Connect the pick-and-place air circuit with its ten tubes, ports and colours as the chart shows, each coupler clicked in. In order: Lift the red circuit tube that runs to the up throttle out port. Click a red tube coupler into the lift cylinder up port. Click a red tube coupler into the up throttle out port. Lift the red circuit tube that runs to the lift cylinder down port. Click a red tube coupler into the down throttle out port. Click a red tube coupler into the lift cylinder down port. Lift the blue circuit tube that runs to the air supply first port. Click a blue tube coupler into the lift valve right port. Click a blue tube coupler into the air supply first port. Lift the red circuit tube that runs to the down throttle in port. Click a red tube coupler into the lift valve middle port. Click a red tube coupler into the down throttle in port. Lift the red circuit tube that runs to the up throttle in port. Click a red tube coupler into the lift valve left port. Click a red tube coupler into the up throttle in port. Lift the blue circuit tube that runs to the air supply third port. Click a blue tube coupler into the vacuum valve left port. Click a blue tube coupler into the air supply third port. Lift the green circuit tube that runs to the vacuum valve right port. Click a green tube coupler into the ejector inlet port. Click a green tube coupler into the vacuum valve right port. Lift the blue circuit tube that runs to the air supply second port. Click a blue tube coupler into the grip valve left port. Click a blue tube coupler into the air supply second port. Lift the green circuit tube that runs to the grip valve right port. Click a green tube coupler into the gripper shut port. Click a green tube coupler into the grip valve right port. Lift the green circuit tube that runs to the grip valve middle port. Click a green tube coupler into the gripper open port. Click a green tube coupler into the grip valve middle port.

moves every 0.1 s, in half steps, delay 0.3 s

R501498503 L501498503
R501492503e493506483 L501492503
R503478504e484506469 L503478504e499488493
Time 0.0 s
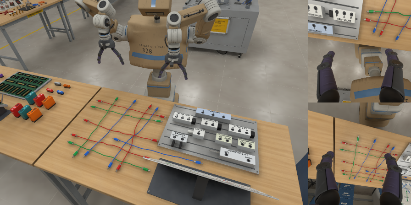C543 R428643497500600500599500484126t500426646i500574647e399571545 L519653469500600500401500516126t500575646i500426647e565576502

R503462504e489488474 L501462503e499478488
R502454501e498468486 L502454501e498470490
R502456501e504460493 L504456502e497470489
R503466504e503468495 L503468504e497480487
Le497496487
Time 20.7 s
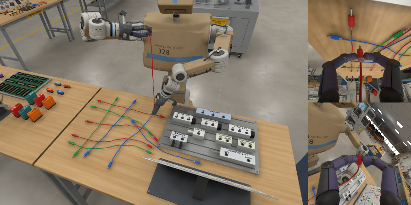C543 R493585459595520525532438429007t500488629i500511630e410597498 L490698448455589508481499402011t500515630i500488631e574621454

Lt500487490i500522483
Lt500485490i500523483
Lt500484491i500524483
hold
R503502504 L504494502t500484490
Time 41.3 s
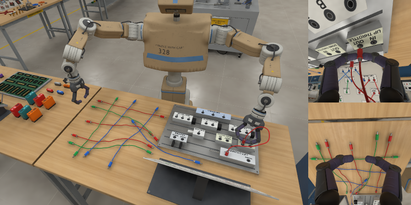C543 R388681455501600500540500592026t500478630i500520630e403596506 L602699388469588464577501436007t500513630i500489631e640621464

hold
R501498503
hold
hold
hold
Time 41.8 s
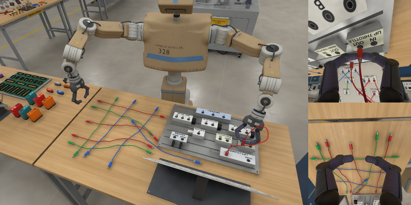C543 R388681455501600500540500592026t500478630i500520630e403596506 L602700388469588464577501436007t500513630i500489630e640621464

L501508503503500499500
L499514502
L499518502503500499500
L499518502
L501520503t500485492i500525480
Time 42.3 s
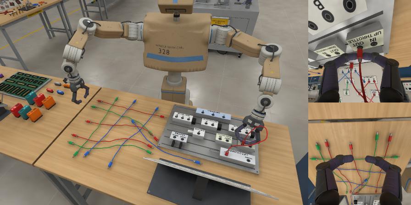C543 R387681455501600500540500592026t500478630i500520630e403596506 L602701388469589465577501436007t500513630i500489630e639621463

L501522503
Lt500484490i500525483
hold
L503508504
L502500505
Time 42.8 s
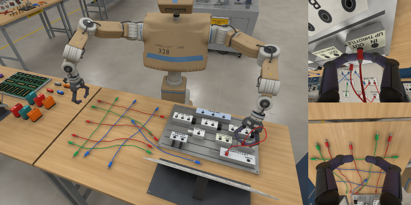C543 R387681455501600500540500592026t500478630i500520630e403596506 L602703387470589465577501436008t500514629i500489629e637623462

L504494506
L504492506
L503492504
hold
hold
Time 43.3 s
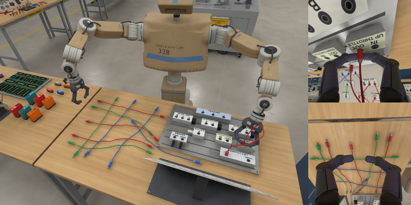C543 R388681455501600500540500592026t500478630i500520630e403596506 L602703388470589466577502436007t500513630i500489630e638622463

hold
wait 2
Lt500492495i500514492
Lt500501500i500501500
Lt500502500i500498500
Lt500504500i500496500
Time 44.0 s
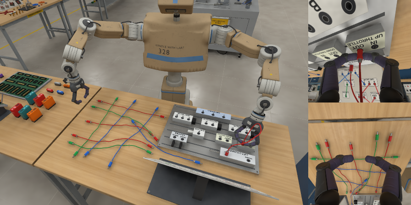C543 R388681455501600500540500592026t500478630i500520630e403596506 L602703388470589466577502436007t500513630i500489631e638622463

Lt500510499i500489499
Li500487499
L500498504t500505500i500492500
Li500497500
hold
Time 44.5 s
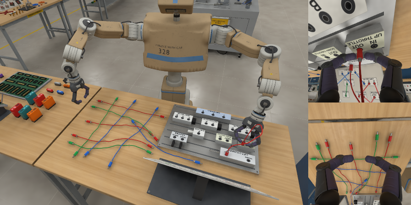C543 R388681455501600500540500592026t500478630i500520630e403596506 L602702388470589466577502436027t500523630i500480630e638622463

hold
hold
hold
L504486509
L514466521
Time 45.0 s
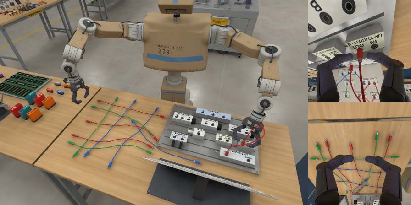C543 R388681455501600500540500592026t500478630i500520630e403596506 L602702388470589466577502436031t500524630i500476631e638622463

L525444531
L534424540500502500500
L526414545500506500500
L505406547500506500500e526454532
L476408546502506501500
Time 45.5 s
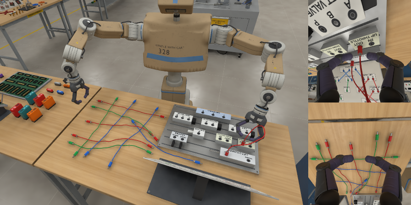C543 R388681455501600500540500592026t500478630i500520630e403596506 L607692393470589465577501436031t500524630i500476631e646617469

L450412544502508501500
L432420544500508500500
L424428544501508498500
L421434545500508500500
L417434547500508500500
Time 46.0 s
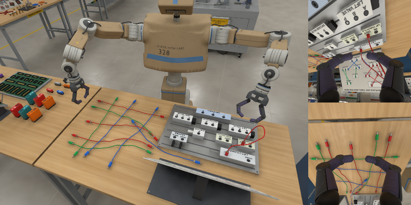C543 R388681455501600500540500592026t500478630i500520630e403596506 L599669405468588466573501432031t500524630i500476631e650607475

L418438546502508501500e468452484
L417438547502508501500e461442484
L419438548500508500500e459442488
L420438547500506500500e454442490
L424444544500506500500e454450490
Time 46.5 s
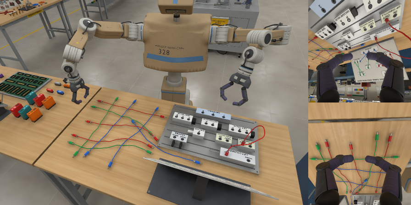C543 R388681455500600500540500592026t500478630i500520630e403596506 L578653417466588468569500427031t500524630i500476631e644596472

L432458540500506500500e456464489
L453472530501506503500
L479486514
hold
L504498502500500500500
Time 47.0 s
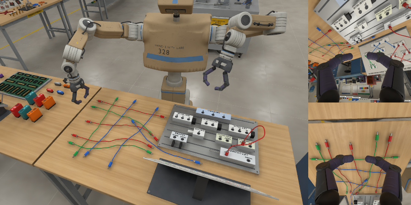C543 R387681455501600500540500592026t500478630i500520630e403596506 L559641427465588469565499424031t500524630i500476631e634584470

hold
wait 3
L504498502
hold
hold
hold
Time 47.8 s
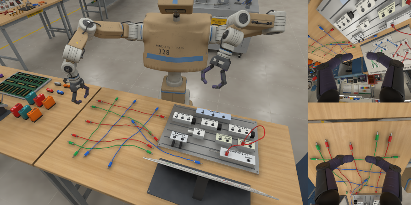C543 R387681455501600500540500592026t500478630i500520630e403596506 L559640428464588469565500424031t500524630i500476631e633584470

B503500500
B511499499
B519498499
B524497499
B523498499
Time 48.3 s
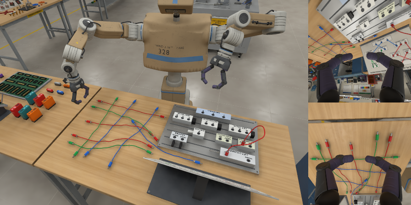C543 R387681454501600500540500592026t500478630i500520630e403596504 L559640426464588469564500424031t500524630i500476631e633584468

B517499499
hold
hold
hold
hold
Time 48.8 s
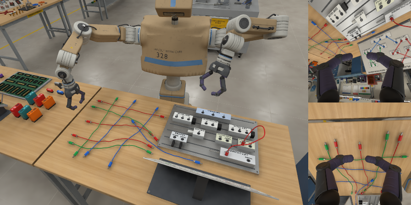C543 R384681444501600500540500592026t500478630i500520630e400596496 L555640416464588470564500423031t500524630i500476631e630584459

L500502496
hold
hold
hold
hold
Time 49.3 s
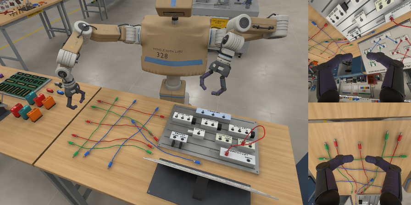C543 R384681445501600500540500592026t500478630i500520630e400596496 L555640416464588470564500423031t500524630i500476631e630584459

hold
R506526501500496500500
R512554499500492500500e492544489
R512566499500490500500e490556488
R509564500499490502500
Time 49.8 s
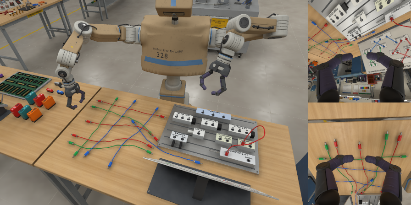C543 R384683445501600500539500592026t500478630i500520630e400597495 L556640417464588470564500423031t500524630i500476631e630584459

R511566501499490502500
R513564500498490499500e502548487
R513562497498490499500e500556487
R512564499497492501500
R508554502499494502500
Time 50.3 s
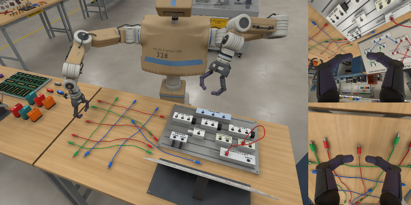C543 R387702444500600501530499595026t500478630i500520630e398610493 L556640417464588470564500423031t500524630i500476631e630584459

R504542502
R502530501
R501522503
R501512503
R503510504t500500501i500501501
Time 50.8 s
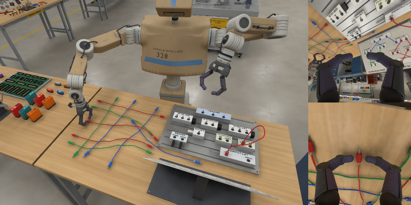C543 R388716443500600501526499597026t500478630i500520630e399620490 L556640417464588470564500423031t500524630i500476631e630584459

R503510504
Rt500500502i500501502
hold
Rt500502501i500498501
R503508504t500504499i500493498
R504500505t500510497i500485494
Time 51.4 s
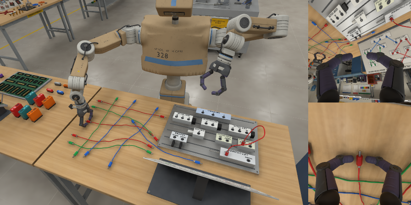C543 R388717443500600500526500596026t500479628i500521629e400621490 L556640417464588470564500423031t500524630i500476631e630584459

R504490506t500514494i500479489
Rt500513494i500481490
R503494504t500513494i500483492
Rt500514493i500482491
Rt500514493i500480488
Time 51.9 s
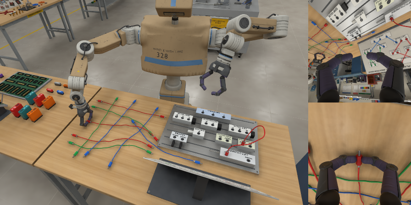C543 R389717443500600500526500597009t500486627i500511626e399620491 L555640416464588470564500423031t500524630i500476631e630584459

Rt500514492i500479487
Rt500515492i500478486
hold
R503498504
R503492504
R503484504
